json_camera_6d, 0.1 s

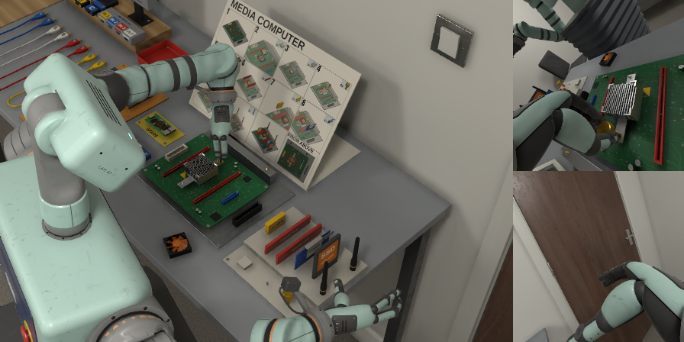R 183 197 1270, 34 -39 86, 94 16 -30, 81, tips 13 -10 103, 18 89 104, 3 90 105. L -85 -48 1774, 0 69 72, -8 -72 69, 15, tips 20 -25 104, 16 -55 105, 3 -50 104. Base. Camera 1306, 1 -69 -72
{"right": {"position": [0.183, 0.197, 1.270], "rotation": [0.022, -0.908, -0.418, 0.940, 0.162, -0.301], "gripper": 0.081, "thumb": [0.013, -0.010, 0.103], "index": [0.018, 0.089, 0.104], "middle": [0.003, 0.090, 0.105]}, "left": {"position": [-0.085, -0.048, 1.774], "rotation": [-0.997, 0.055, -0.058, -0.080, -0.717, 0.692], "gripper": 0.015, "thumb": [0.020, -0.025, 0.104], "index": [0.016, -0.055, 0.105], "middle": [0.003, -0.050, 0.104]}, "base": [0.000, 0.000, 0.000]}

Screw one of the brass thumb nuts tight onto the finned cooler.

{"right": {"position": [0.184, 0.197, 1.270], "rotation": [0.022, -0.908, -0.419, 0.940, 0.162, -0.301], "gripper": 0.081, "thumb": [0.013, -0.010, 0.103], "index": [0.018, 0.089, 0.104], "middle": [0.003, 0.090, 0.105]}, "left": {"position": [-0.085, -0.048, 1.774], "rotation": [-0.997, 0.051, -0.056, -0.076, -0.718, 0.692], "gripper": 0.017, "thumb": [0.020, -0.024, 0.104], "index": [0.016, -0.055, 0.105], "middle": [0.003, -0.052, 0.104]}, "base": [0.000, 0.000, 0.000]}
